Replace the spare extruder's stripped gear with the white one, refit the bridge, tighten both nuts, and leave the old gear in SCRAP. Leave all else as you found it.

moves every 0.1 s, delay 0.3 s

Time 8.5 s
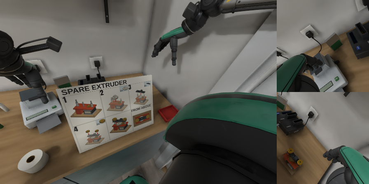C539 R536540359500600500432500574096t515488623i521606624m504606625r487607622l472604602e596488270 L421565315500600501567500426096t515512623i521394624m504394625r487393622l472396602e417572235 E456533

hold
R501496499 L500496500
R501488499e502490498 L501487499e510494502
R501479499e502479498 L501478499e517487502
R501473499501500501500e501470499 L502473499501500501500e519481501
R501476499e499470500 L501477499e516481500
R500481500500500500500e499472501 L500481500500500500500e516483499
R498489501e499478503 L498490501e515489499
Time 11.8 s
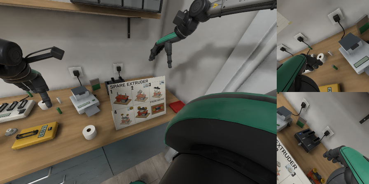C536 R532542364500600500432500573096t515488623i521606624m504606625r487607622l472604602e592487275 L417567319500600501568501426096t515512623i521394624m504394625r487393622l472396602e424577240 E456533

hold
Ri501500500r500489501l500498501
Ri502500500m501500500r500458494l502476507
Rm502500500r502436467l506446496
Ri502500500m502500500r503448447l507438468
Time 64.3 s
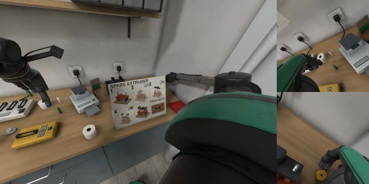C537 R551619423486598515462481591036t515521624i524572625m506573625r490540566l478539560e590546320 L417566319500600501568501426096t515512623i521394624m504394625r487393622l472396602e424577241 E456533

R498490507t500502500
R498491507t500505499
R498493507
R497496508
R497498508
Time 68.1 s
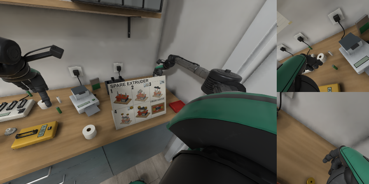C537 R547597422493600494461502592047t515505625i515590626m506543574r490540566l478539560e586544323 L417566319500600501568501426096t515512623i521394624m504394625r487393622l472396602e424577240 E456533

R480502462t500511500i500488500
R486505473499500503500t500509500i500488500
R491507484t500508500i500493500
R496509493t500502500i500494500
R499510498t501503500
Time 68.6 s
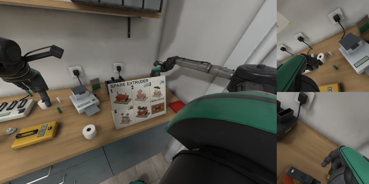C537 R537595403489599495461500592024t515520625i515574626m506543574r490540566l478539560e597535313 L417566319500600501568501426096t515512623i521394624m504394625r487393622l472396602e424577241 E456533

R500509500t501502499i500496499l501500499
R500508500t501507498i501492498m500500498r500500498l501500498
R499505500t500501500i500499500m500501500r500500501l501500500
R500502500t500503500i500496500m500500499r500500499l500500499
Rt500506499i500494499m500500497r500500498l500500498
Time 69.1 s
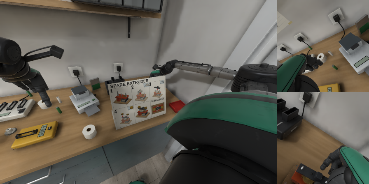C537 R536600401488599495461500592015t515525624i515568625m506543574r490540566l479539560e597535312 L417566319500600501568501426096t515512623i521394624m504394625r487393622l472396602e424577240 E456533

Rt499499500i499502500m500500501r500500501l500500501
Rt499500501i499500501l500500501
Rt500501501i500499501r500500502
hold
Rt500505500i501494500
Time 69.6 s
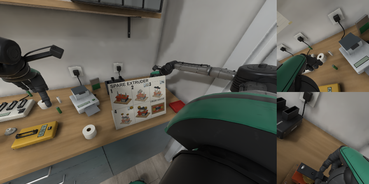C537 R536601402487599495461500592009t515529623i515563625m506543573r490540565l479539559e597536313 L417566319500600501568501426096t515512623i521394624m504394625r487393622l472396602e424577240 E456533

Rt500505500i500495500
Ri500497500
Rt500503499i500496499m500500499
Rt501507497i502492497m500500497r500500498l500500498
R500499500t501511496i502488495r500500497
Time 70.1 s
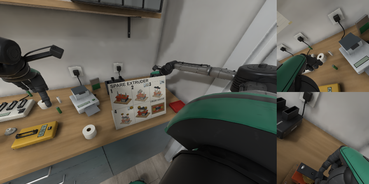C537 R536601402487599495461500592005t515532625i515560626m506544574r490540566l479539559e597535313 L417566319500600501568501426096t515512623i521394624m504394625r487393622l472396602e424577241 E456533

R500494500i502489496m500500497l501500497
R500487500t501512497m500500497r500500497
R500484500m500500497r500500497l501501497
R499485503m500500497
R498490514m500500497r500500497l500500498
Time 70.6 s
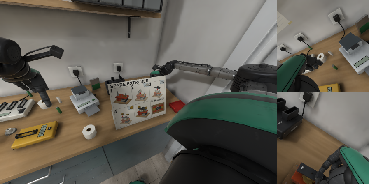C537 R536599402488599495461500592004t515533624i516559625m506544571r490540563l479539557e597535312 L417566319500600501568501426096t515512623i521394624m504394625r487393622l472396602e424577240 E456533

R496495526m500500497r500500497l500500498
R495500537
R494506542m500500497r500501498l500501498
R495518538
R496530530
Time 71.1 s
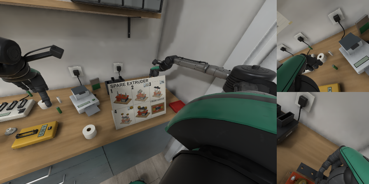C537 R535594409487599494461500592003t515533624i516559625m507544567r490540559l479540553e594538316 L417566319500600501568501426096t515512623i521394624m504394625r487393622l472396602e424577241 E456533

R498538519m500501498r499501499l500501499
R499540510
R500533504e491508504
R500522502r500501499
R500513500
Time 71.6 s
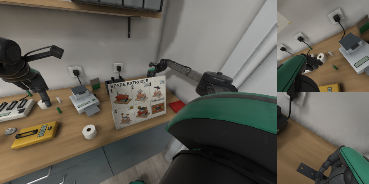C537 R533609424487599494461501592004t515533624i516559625m507545563r490541557l478541551e578551327 L417566319500600501568501426096t515512623i521394624m504394625r487393622l472396602e424577240 E456533

R500510499
R500508500
R500507500
R500505500
hold
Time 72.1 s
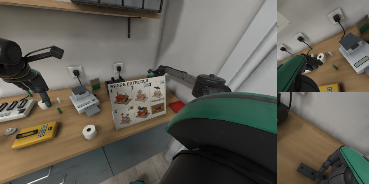C537 R533617425487599495461500592004t515533624i516559625m507545563r490542556l478542551e577553328 L417566319500600501568501426096t515512623i521394624m504394625r487393622l472396602e424577240 E456533

hold
R500499500t501508498i501491498r500501499
Rt500503499i500497499r500501500
R500498500t500499500i500501500r500499500
R500497499t500499500r500499500
R500492499t500498500i500502500
R500486500t500498500i500502500
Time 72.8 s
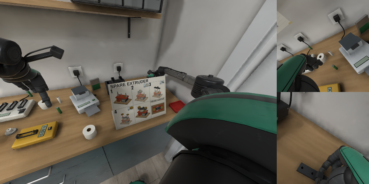C537 R533619425487599495461500592004t515533624i516560626m507545563r490543556l478542551e576554328 L417566319500600501568501426096t515512623i521394624m504394625r487393622l472396602e424577240 E456533

R500479500500500501500t500494500i499506500m500500502r500500502l500499501
R501473498499500501500t500494500i499507500r500499504l501498503
R501464494499500502500m500499507l500498505
R500459488499500503500m500497506r500499506l500500504
R501463479499500503500m500499507l500500502
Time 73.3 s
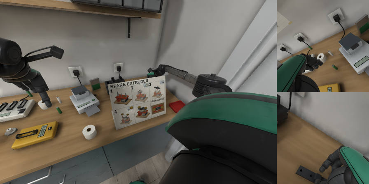C537 R533612425487599495461500592012t515528624i515565626m507545564r490542557l478541552e578551327 L417566319500600501568501426096t515512623i521394624m504394625r487393622l472396602e424577240 E456533

R501473470498499503500m500500505r500500504l500500502
R501487460498499503500r500500502
R500499454498500503500r500500502l500500502
R500509459498500504500m499500501
R500516470l501500502
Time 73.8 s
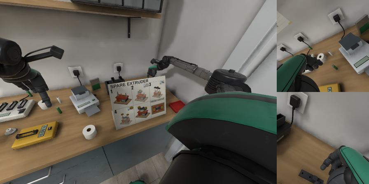C537 R533596417483598493461499592016t515525624i515569626m507543572r490540564l478540556e587544322 L417566319500600501568501426096t515512623i521394624m504394625r487393622l472396602e424577240 E456533

R500517484498500502500
R500515494m500500501
R500513499499499501500
R499511500
R500509500
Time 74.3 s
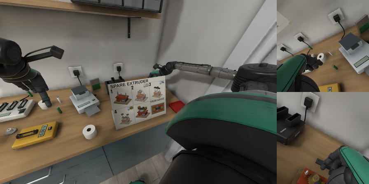C537 R533601400478597491461500592016t515525624i515569626m506543574r490540566l479540559e597535313 L417566319500600501568501426096t515512623i521394624m504394625r487393622l472396602e424577241 E456533

R500508500
R500505500
hold
hold
hold
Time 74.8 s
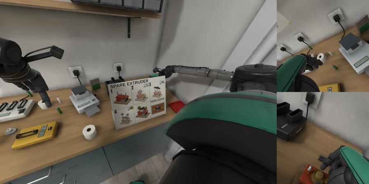C537 R533606400478597491460500592016t515525624i515569626m506543574r490540566l479540559e596536313 L417566319500600501568501426096t515512623i521394624m504394625r487393622l472396602e424577240 E456533

Rt500505500i500494500
hold
Rt500505500i500494500
Rt500504500i501493500
Rt500504500i501493500
Rt500504500i500498499
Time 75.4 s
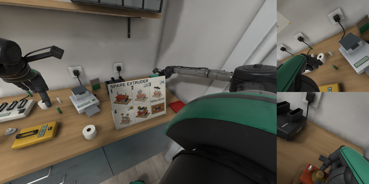C537 R533606400478597491460500592010t515529624i515564626m506543574r490540566l479540559e596536313 L417566319500600501568501426096t515512623i521394624m504394625r487393622l472396602e424577240 E456533

Rt500504500
Rt500502499i501492498
R500500499t500506498i502487497m500500498r500500499l500500499
Rt501509497i503483496m500500497r500500497l500500497
R500497499t501510497i503483495m500500497
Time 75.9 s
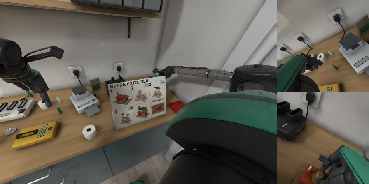C537 R533606400478597491460500592005t515533625i515563626m506544575r490540566l479540559e596536313 L417566319500600501568501426096t515512623i521394624m504394625r487393622l472396602e424577240 E456533

R501491499m500500497r500500497
R501484498i502485495m500500497r500500497l501501498
R500481498t501511497m500500497l501501498
R501481498500502500500m500500497r500500497l501501498
R502482497500505500500m500500497r500500497l500500498e505498494
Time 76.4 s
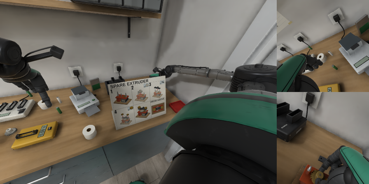C537 R533603400478597491461500592004t515533624i516561626m506544570r490540562l479540556e597535313 L417566319500600501568501426096t515512623i521394624m504394625r487393622l472396602e424577240 E456533

R509485492500508500500
R518487486500511500500t501508498i501490497m500500497r500501497l500500498
R529491478500513500500t501507498i501491497m500500497r499501499
R537494471499514500500t501506498i501492498m500501498r499502499
R542497467499514501500t501508498i501491498
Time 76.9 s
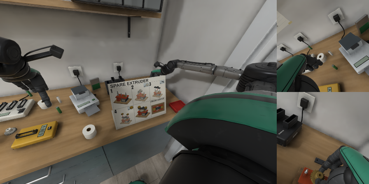C537 R535596398477597493468500595004t515532624i516560626m506544567r491540559l479540553e599533310 L417566319500600501568501426096t515512623i521394624m504394625r487393622l472396602e424577240 E456533

R545499465499515501500t501510497i501491497
R545500465500516500500t501511497i502489496r500501499l500501499
R545500465499516500500t501512497i502488496m500500499e506476457
R544503466499517500500t501513496i502487496r500501499e504481459
R544507467499517500500e503486461
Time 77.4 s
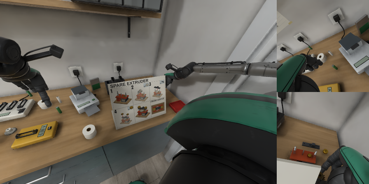C537 R555593383475597499494500600005t516531624i516559626m506545564r490542557l479541552e607519292 L417566319500600501568501426096t515512623i521394624m504394625r487393622l472396602e424577241 E456533

R538514470499517500500m500500499e503494469
R529521477499517500500t500512497
R517524486499515500500
R508522494500511500500
R502515499500507499500
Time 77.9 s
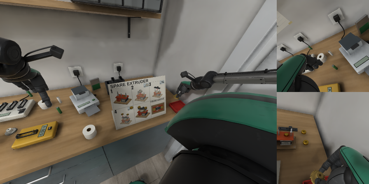C537 R576597366476597506524500597005t516532624i515559626m506545563r490543556l478542551e609510271 L417566319500600501568501426096t515512623i521394624m504394625r487393622l472396602e424577241 E456533

hold
hold
R500499499
hold
R500503498
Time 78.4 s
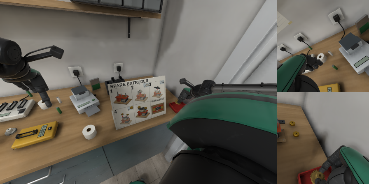C537 R579605364478597509537500593005t516532625i516559626m506545563r490543556l478542551e612517269 L417566319500600501568501426096t515512623i521394624m504394625r487393622l472396602e424577240 E456533

R499510495
R499515494
R500516495
R500515498
R500514499
R500513500
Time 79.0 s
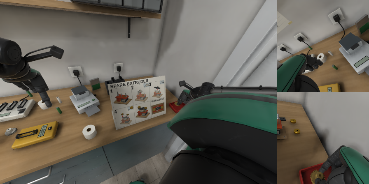C537 R579609362478597509537500593005t516532625i516559626m506545563r490543556l478542551e612519269 L417566319500600501568501426096t515512623i521394624m504394625r487393622l472396602e424577240 E456533

R500512500
R500509500
hold
hold
hold
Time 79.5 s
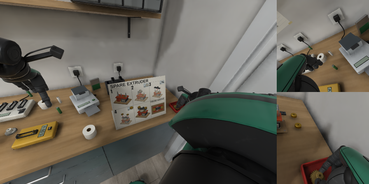C537 R579616362478597509537500593005t516532625i516559626m506545563r490543556l478542551e614524271 L417566319500600501568501426096t515512623i521394624m504394625r487393622l472396602e424577240 E456533

Rt500509497i502491497
Rt500503499i500497499
R500501500t500499500i500501500
R500499500t500499500
R500493500t500498500i500502500
R500485500t500498500i499502500
R500478499500499501500t500495500i499507499m500500502r500499501l500499501
R499473500500498501500t500495500r500498504l500498504
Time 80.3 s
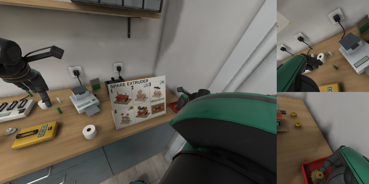C537 R579616362478597509537500593007t516530625i516561626m506545563r490543556l478542551e614524271 L417566319500600501568501426096t515512623i521394624m504394625r487393622l472396602e424577240 E456533

R494465505500496501500t500498500m500499507r500499504l500499503
R488457512500494501500m500499504r500498504l501498503e489471501
R478456521500493501500m500499507r500499505l501499504
R470461529501492501500i500499500m500500505r500499505l501499504
R463469535501493502500m500500505r500501503
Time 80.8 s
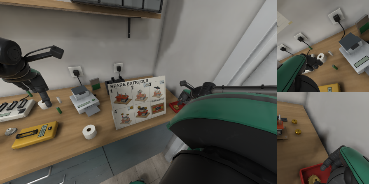C537 R578605363477597509535500594015t515525625i515567625m507544566r490541560l478540554e611515268 L417566319500600501568501426096t515512623i521394624m504394625r487393622l472396602e424577241 E456533

R461474538500493502500r500500502l500500502
R459477539500493502500
R460478538501494502500
R462479536501495501500
R466481531501495501500
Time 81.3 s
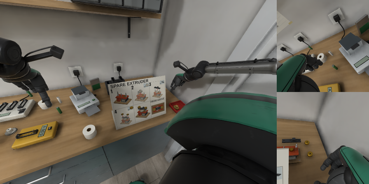C537 R563587377474596506523500597014t515526625i515568625m507543573r490540565l479539559e607510280 L417566319500600501568501426096t515512623i521394624m504394625r487393622l472396602e424577240 E456533

R474485524501496501500
R484490516501497501500
R492495508
hold
R500499500
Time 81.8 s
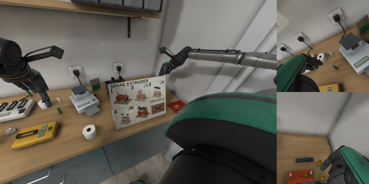C537 R545577394471596503513501599014t515526625i515568625m507543574r490540566l479539559e604519298 L417566319500600501568501426096t515512623i521394624m504394625r487393622l472396602e424577240 E456533

hold
hold
R501499501501500500500
R502497503502500500500
R503494507505500500500
R503491511508500500500e498492499
